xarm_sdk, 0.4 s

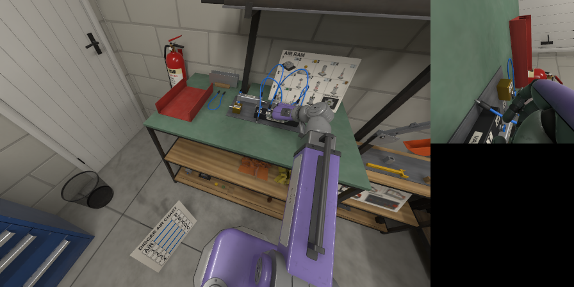R 673 99 917, 70 1 -71, 0 100 1, 6, tips 18 30 104, 18 66 105, 6 36 86, -8 31 78, -19 32 70. Base. Head 20 50. Camera 28 197 1396, 60 22 -77, 34 -94 0
arm.set_servo_cartesian([672.6, 99.2, 917.0, 179.0, 44.5, 179.4])
arm.set_gripper_position(55)
arm.move_thumb(17.6, 29.9, 103.9)
arm.move_index(18.1, 65.9, 105.1)
arm.move_middle(6.3, 36.0, 86.4)
arm.move_ring(-8.5, 31.3, 77.9)
arm.move_little(-18.6, 32.2, 70.5)
base.move(0.0, 0.0, 0.0)
head.move(20.1, 50.0)

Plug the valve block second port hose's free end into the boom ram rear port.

arm.set_servo_cartesian([667.8, 95.9, 909.0, 179.8, 41.9, 179.3])
arm.set_gripper_position(59)
arm.move_thumb(17.9, 29.0, 104.0)
arm.move_index(17.3, 65.7, 104.8)
arm.move_middle(6.3, 36.2, 86.6)
arm.move_ring(-8.3, 30.9, 77.4)
arm.move_little(-17.8, 32.6, 70.8)
base.move(0.0, 0.1, 0.0)
